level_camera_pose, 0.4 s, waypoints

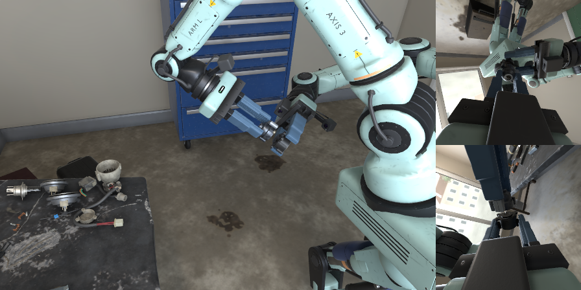R 146 404 586, -36 14 -92, -46 83 31, 43. L 89 364 594, 82 53 -23, 49 -42 77, 28. Camera 532, 0 57 82, 100 0 0
R537601396464514408454583531043 L522591399582553477549458577028

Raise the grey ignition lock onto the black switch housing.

R534599397465513407449581531029 L522591399582553477548458577013
